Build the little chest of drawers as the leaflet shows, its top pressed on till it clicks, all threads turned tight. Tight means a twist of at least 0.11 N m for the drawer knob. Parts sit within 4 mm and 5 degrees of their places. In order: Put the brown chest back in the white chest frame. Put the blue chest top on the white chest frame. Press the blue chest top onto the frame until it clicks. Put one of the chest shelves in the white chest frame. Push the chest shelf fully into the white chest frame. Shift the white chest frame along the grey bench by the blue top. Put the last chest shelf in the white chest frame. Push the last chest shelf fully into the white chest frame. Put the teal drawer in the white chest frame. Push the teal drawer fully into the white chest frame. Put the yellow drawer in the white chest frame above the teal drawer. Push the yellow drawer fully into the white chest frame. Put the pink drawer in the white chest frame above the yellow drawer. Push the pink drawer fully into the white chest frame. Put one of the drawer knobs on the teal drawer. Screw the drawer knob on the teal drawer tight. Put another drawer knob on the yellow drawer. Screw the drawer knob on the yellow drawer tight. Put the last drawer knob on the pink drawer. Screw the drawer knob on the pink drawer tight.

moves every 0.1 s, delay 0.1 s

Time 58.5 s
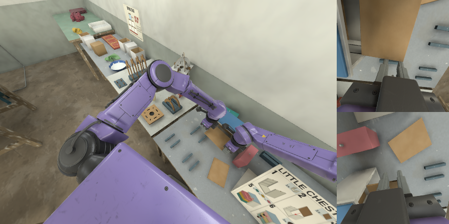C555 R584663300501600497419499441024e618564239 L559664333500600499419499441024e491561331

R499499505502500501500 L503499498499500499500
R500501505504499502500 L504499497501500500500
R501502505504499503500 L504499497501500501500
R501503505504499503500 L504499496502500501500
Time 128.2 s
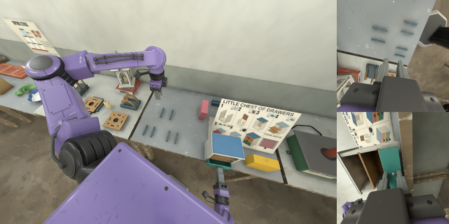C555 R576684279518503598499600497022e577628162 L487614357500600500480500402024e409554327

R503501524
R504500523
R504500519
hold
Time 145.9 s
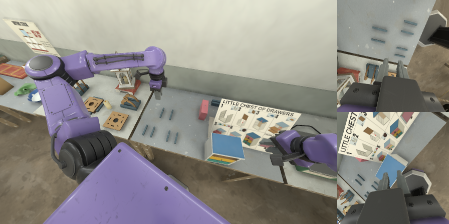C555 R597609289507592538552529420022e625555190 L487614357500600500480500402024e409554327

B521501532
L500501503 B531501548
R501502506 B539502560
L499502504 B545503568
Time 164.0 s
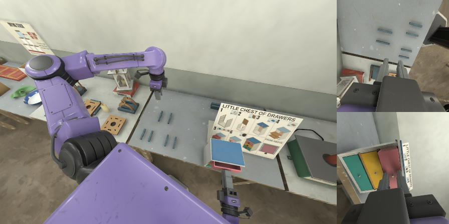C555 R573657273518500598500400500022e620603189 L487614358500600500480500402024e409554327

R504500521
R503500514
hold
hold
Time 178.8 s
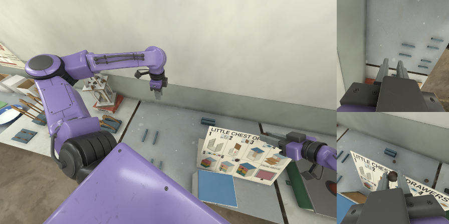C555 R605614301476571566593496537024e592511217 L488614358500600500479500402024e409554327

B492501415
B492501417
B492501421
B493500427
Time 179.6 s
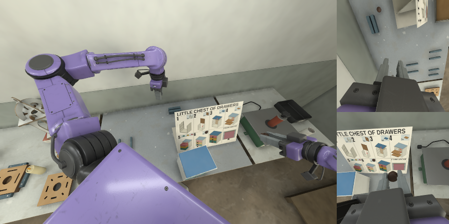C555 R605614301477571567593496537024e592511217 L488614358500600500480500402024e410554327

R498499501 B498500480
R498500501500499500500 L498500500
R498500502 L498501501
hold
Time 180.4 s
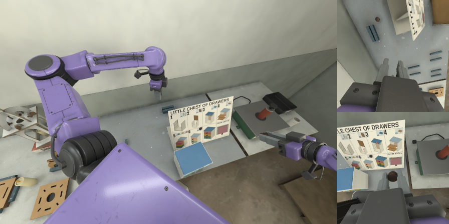C555 R604614301476571566593496537024e593511217 L487614357500600500479500402024e409554327

R476518493497504513500
R460532488495508523500
R451540483493510529500e533526502
R447546477492514533500e542536499
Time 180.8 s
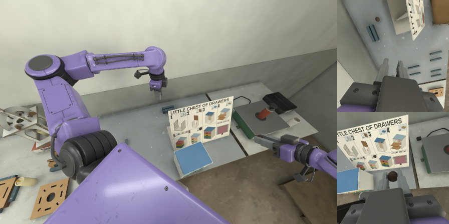C555 R598619300470569566594508534024e596514217 L487614357500600500480500402024e409554327

R448548471492516533500e546544493
R453549465492519531500e550553483
R460551459493520527500e548560476
R468552454494520521500e541563475
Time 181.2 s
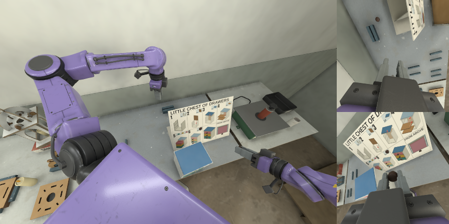C555 R581635291457562566588545515024e611527215 L487614357500600500480500402024e409554326

R475554451496519515500e533564478
R476555453500514509500
R475556457505509505500
R469554466512503503500e515579509
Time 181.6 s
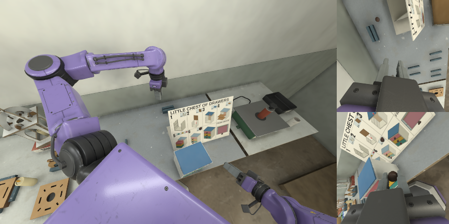C555 R571652276460556573578563494024e624548208 L487614358500600500480500402024e409554327

R463551473518499503500e505584529 Le500499500
R456546480523498504500e492592545
R450542484528499505500e479600545
R448537487531502506500e467606528
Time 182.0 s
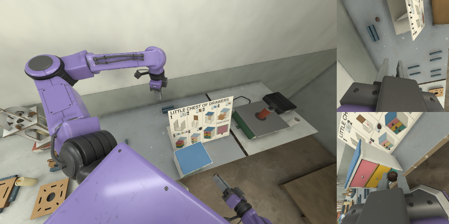C554 R561670266460541582575566504024e627576214 L487614358500600500480500402024e409554327

R449533486534505505500e457607505
R458525491528506504500
R470515501519504502500
R482506508509502501500
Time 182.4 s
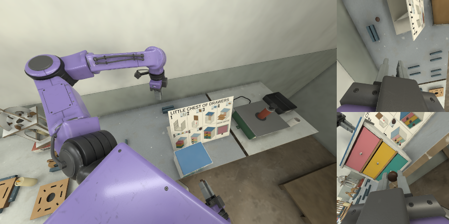C555 R545682262462508592573564524024e615610219 L487614357500600500479500402024e409554326

R491502509
hold
hold
hold
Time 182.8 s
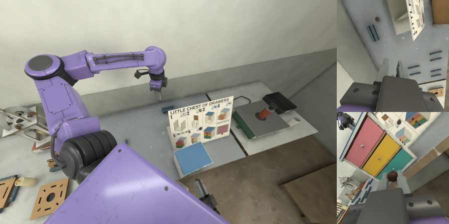C555 R541683264464500593573563528024e611616219 L487614357500600500480500402024e409554326

hold
R498501505
R496502510
R495503512
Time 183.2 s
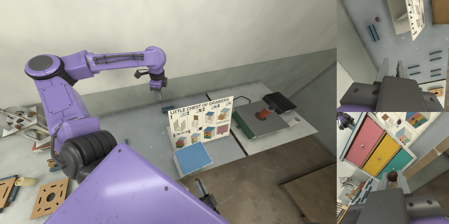C555 R540683264464500593572563528024e610616220 L487614358500600500480500402024e409554327

R495503511500499500500
R496502509
R496500508500499501500
R498499506499500504500
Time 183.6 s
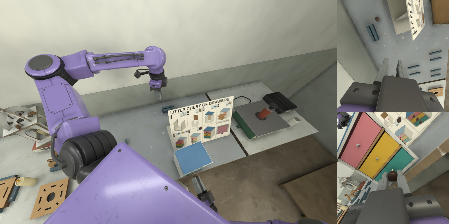C555 R539684268463500593572563529024e609617222 L487614357500600500480500402024e409554327

R498499505497500508500
R499499504494500515500
R499499504491500522500
R499499503489500530500
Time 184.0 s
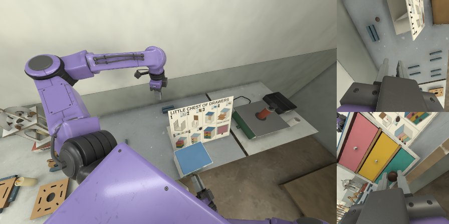C555 R538684270463500593567569527024e609617222 L487614357500600500480500402024e409554327

R499499503487500533500
R499500502491500525500
R500500501495500514500
hold
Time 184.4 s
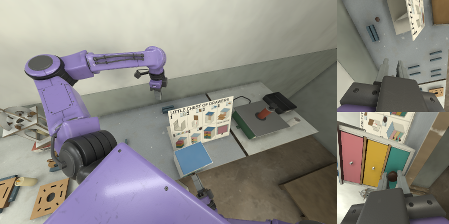C555 R538684271463500593540590516024e609617220 L487614357500600500480500402024e409554327

hold
hold
R500499501492500522490e500500500
R499499502483500544500
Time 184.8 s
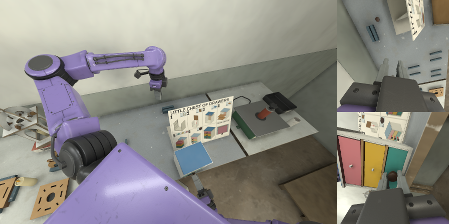C555 R538684271463500593536592515024e609617220 L487614357500600500480500402024e409554327

R499499502476500562500
R500499501474500567500
R500499501474500568500
R500499501474500569500e501500491
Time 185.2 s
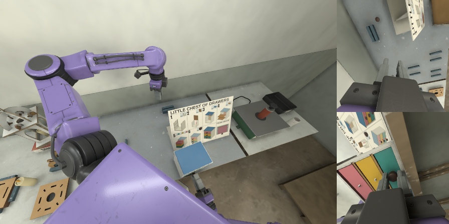C555 R538684271463500593471595489024e610618218 L487614358500600500480500402024e409554327

R500499501473500569500
R501499501473500569500
R501499501474500569500
R501499501474500569500
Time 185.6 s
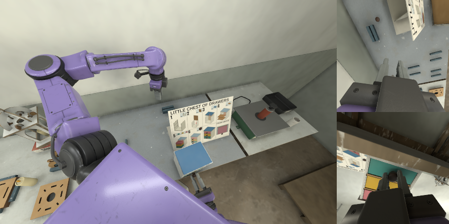C555 R538684272463500593415540466024e610618214 L487614358500600500479500402024e409554327

R500500501474500569500e501501494
R501500501474499569500
R500500501474499568500
R501500501473499568500
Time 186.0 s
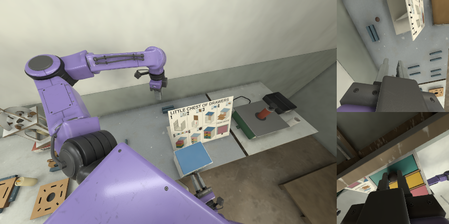C555 R538683272463499593415459466024e610618212 L487614357500600500480500402024e409554327

R500500501473500569500
R500501501473500569500e499501496
R500501501473500569500
R500501501474499569500
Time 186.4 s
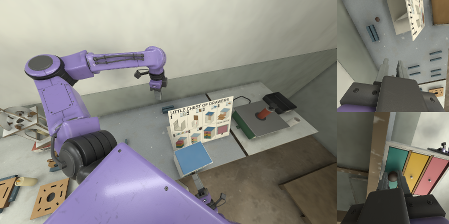C555 R538684272463500593472405489024e610619209 L487614358500600500480500402024e409554327

R500501500473500569500
R499501500473500569500
R499501500473500568500
R499500500474500568500e499501499
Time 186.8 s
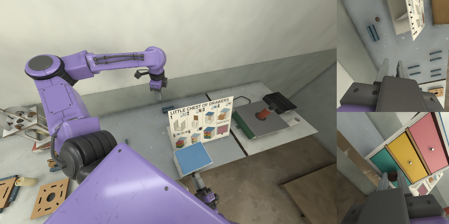C555 R538684272463500593548414519024e610619207 L487614358500600500479500402024e409554327

R499500500474500569500
R499500500475499565500
R499500500482499547500
R499500500490499526500
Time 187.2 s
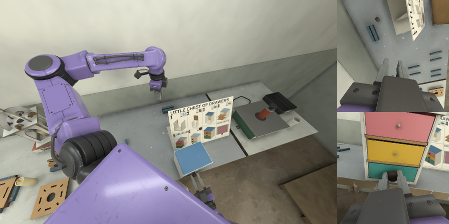C555 R538684272463500593591479536024e610620207 L487614357500600500480500402024e409554327

hold
hold
R500500501500500500500
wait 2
R500499501508500479510
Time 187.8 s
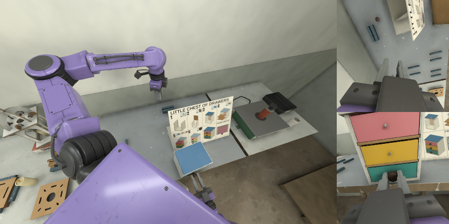C555 R538684272463500593593494537024e610620206 L487614358500600500480500402024e409554327

R500498501516500458507
R500498501523500440500
R500499500525500435500e501499505
R500500499526500434500
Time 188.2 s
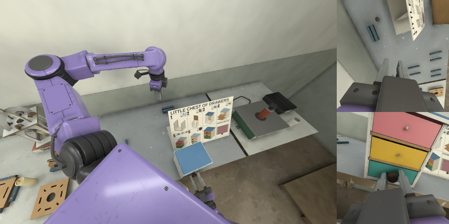C555 R538684272463500593579448531031e610620206 L487614357500600500480500402024e409554327

R500500499526500434500
R500500500526500434500
R500500500526500433500e500499506
R499500500526500433500
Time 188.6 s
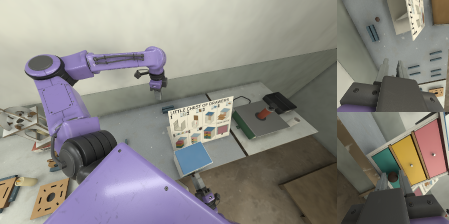C555 R538684272463500593520402508031e610619208 L487614357500600500480500402024e409554327

R500500500526500433500
R500500500526500434500
R500500500526500434500e500499507
R500500500526500434500
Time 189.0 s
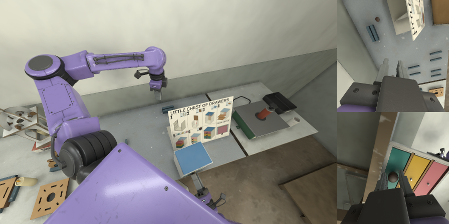C555 R538684272463500593447418479031e610619210 L487614357500600500479500402024e409554327

R500500500526500434500
R500500500526500434500
R500500500526500433500e500499509
R500500500526500433500
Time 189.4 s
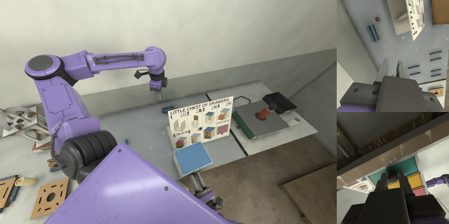C555 R538684272463500593408485464031e610619212 L487614357500600500480500402024e409554327

R500500500526500433500
R500500500526500434500
R500500500526500434500e499499510
R500500500526500434500
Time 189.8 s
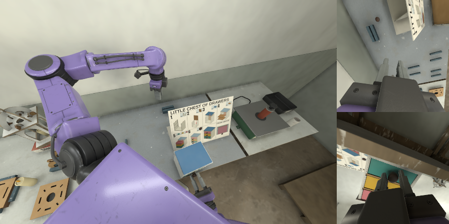C555 R538684272463500593427562471031e610618214 L487614357500600500480500402024e409554327

R500499500526500434500
R500500500526500434500
R500499500525500437500e498498511
R500500500518500454500
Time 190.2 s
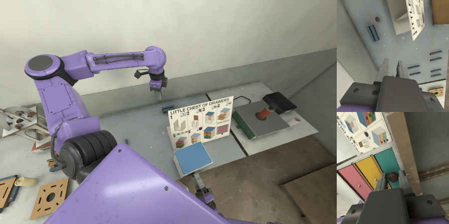C555 R538684272463500593491600497031e610618218 L487614357500600500480500402024e409554327

hold
R500501500503500491500
R500500500
hold
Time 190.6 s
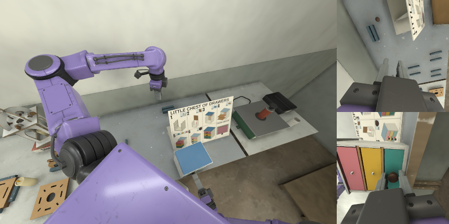C555 R538684272463500593522597509031e609617220 L487614357500600500479500402024e409554327

hold
R500500500492500521485
R500500500483500543500
R500500500476500560500
R500500500474500565500e501501491
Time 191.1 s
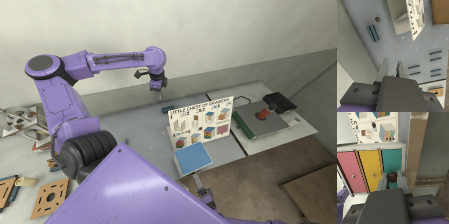C555 R538684272463500593505600502024e609618219 L487614357500600500480500402024e409554327

R500500500474500566500
R500500500474500566490
R500500500474500567500
R500500500474500567500
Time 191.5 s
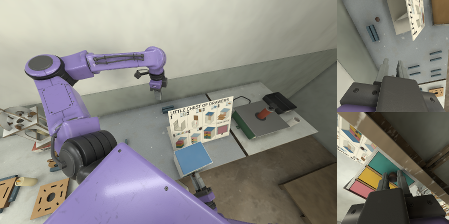C555 R538684272463500593436573475024e610618216 L487614358500600500480500402024e409554327

R500500500474500567500e501501494
R500500500474500566500
R500500500474500566500
R500500500474500566500
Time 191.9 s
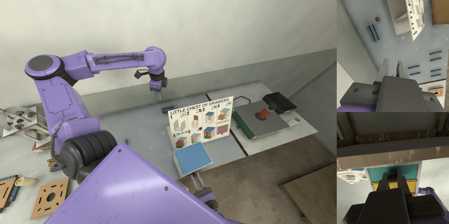C555 R538684272463500593407500463024e610619213 L487614357500600500480500402024e409554327

R500500500474500566500
R500500500474500567500
R500500500474500567500e500501496
R500500500474500567500
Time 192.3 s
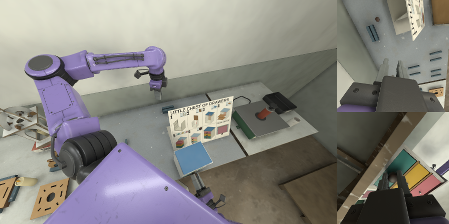C555 R538684272463500593436427475024e610619210 L487614358500600500480500402024e409554327

R500499500475500566500
R500499500475500566500
R500499500475500566500
R500500500474500567500e499500497
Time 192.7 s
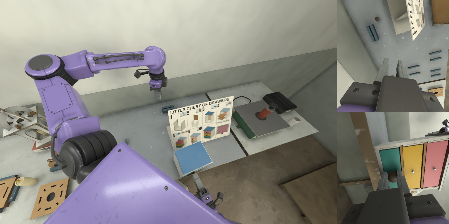C555 R538684272463500593505400502024e610619208 L487614357500600500480500402024e409554327

R500500500474500567500
R500500500474500567500
R500500500474500567500
R500500500476500563500
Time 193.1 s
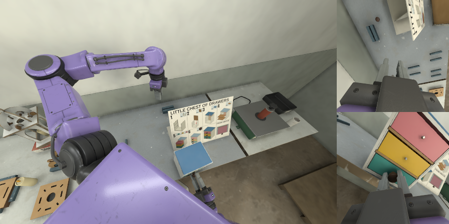C555 R538684272463500593571436528024e610620207 L487614358500600500479500402024e409554327

R500500500483500545500
R500500500491500525500
hold
hold
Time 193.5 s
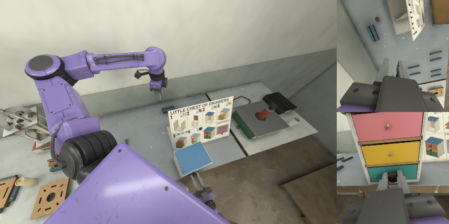C555 R538684272463500593593492536024e610620206 L487614358500600500479500402024e409554327

hold
hold
R500500500508500479510
R500500500516500458507e501499506
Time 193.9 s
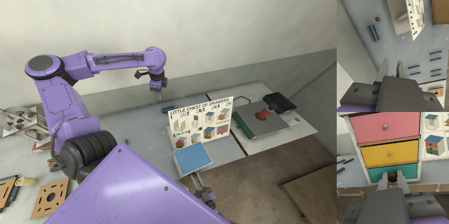C555 R538684272463500593593494537029e610620206 L487614357500600500480500402024e409554327

R500500500523500440500
R500499500526500435500
R500500500526500434500
R500500500526500434500
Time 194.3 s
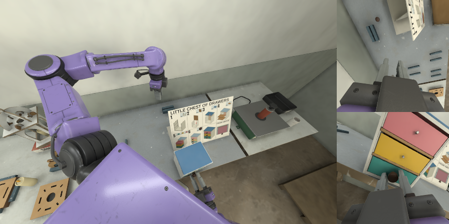C555 R538684272463500593568432527031e610619207 L487614357500600500480500402024e409554327

R500500500526500433500
R500499500526500433500e501499507
R500499500526500433500
R500500500526500434500
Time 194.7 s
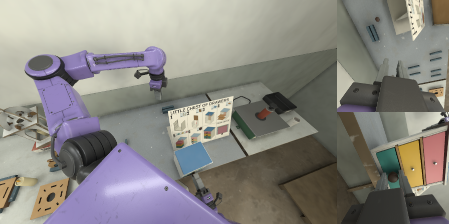C555 R538684272463500593500400500031e610619208 L487614358500600500480500402024e409554327

R500500500526500434500
R500500500526500434500
R500500500526500434500e499499508
R500500500526500434500
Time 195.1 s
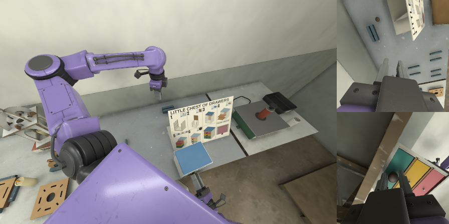C555 R538684272463500593433431473031e610619210 L487614357500600500480500402024e409554327

R500500500526500434500
R500500500526500433500
R500500500526500433500e499499508
R500500500526500433500
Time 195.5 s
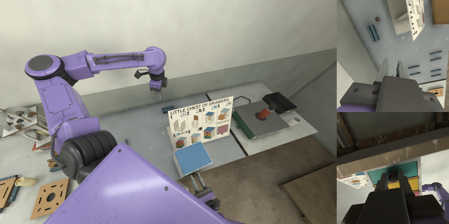C555 R538684272463500593407505463031e610619212 L487614357500600500479500402024e409554327

R500500500526500434500
R500500500526500434500
R500500500526500434500e499499511
R500500500526500434500
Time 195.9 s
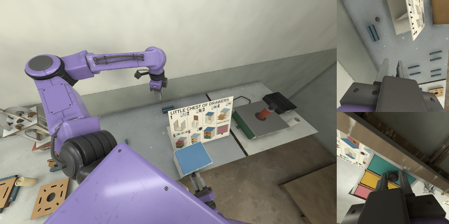C555 R538684272463500593440576476031e610618215 L487614357500600500479500402024e409554327

R500499500526500433500
R500500500525500437500
R500500500518500454500
hold
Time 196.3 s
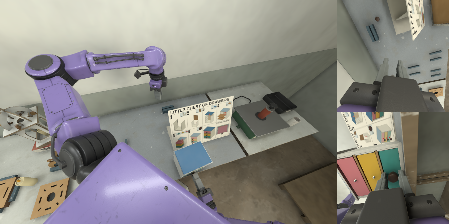C555 R538684272463500593509600504031e610618218 L487614357500600500480500402024e409554327

hold
hold
hold
R500500500492500521485e500500500
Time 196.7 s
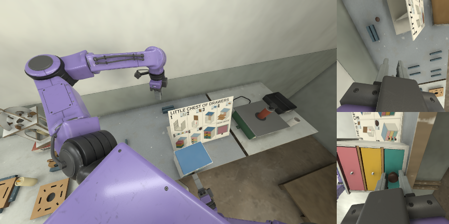C555 R538684272463500593522597509031e609618219 L487614357500600500480500402024e409554327

R500500500483500542500
R500500500477500560500
R500500500474500565500
R500500500474500566500
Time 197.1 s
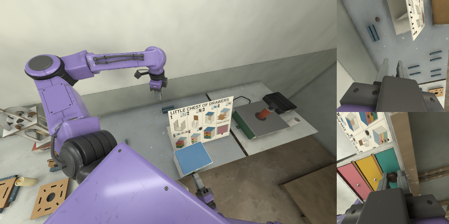C555 R538684272463500593477597491024e609618218 L487614357500600500480500402024e409554327

R500500500474500566500e501501492
R500500500474500566500
R500500500474500566500
R500500500474500567500
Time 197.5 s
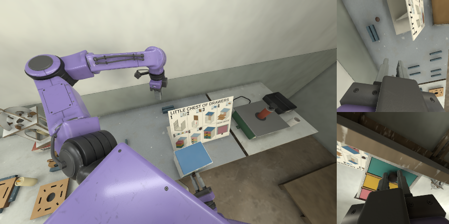C555 R538684272463500593419549468024e610618215 L487614357500600500480500402024e409554327

R500500500474500567500
R500500500474500567500e500501495
R500500500474499566500
R500500500474499566500
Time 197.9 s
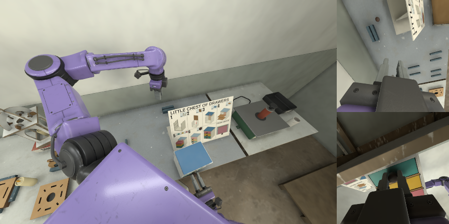C555 R538684272463500593411470465024e610619212 L487614358500600500480500402024e409554327

R500500500474500566500
R500499500474500567500
R500499500474500567500
R500499500474500567500e500501497
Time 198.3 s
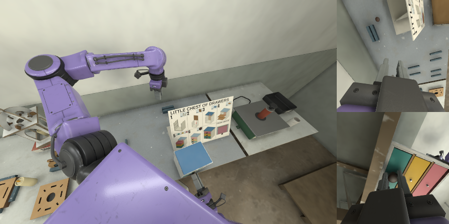C555 R538684272463500593459410484024e610619210 L487614357500600500480500402024e409554327

R500500500474500566500
R500500500474500566500
R500500500474500566500
R500500500474500567500
